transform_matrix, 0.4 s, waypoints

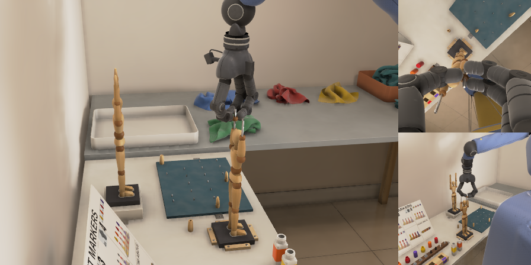R 656 7 315, 1 -1 -100, -41 -91 0, 3, tips 0 -14 159, 15 8 159, -15 14 160. Camera 471 1027 709, 23 -89 -39, -97 -26 2
matrix: 0.911 -0.413 0.011 0.656 -0.413 -0.911 -0.007 0.007 0.013 0.002 -1.000 0.315; gripper: 0.003; thumb: 0.000 -0.014 0.159; index: 0.015 0.008 0.159; middle: -0.015 0.014 0.160

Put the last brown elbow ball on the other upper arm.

matrix: 0.911 -0.413 0.012 0.655 -0.413 -0.911 -0.007 0.007 0.014 0.001 -1.000 0.292; gripper: 0.000; thumb: 0.000 -0.011 0.158; middle: -0.015 0.011 0.159
